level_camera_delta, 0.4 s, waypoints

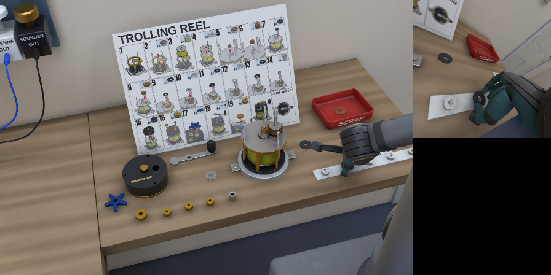R 281 829 721, -7 100 4, 51 0 86, 14, tips 14 20 91, 14 57 92, 5 36 59. Base. Camera 1658, -4 70 71, 100 6 0

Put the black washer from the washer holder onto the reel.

R499495500500500500486t500505498i501493498m500500495 B500500500
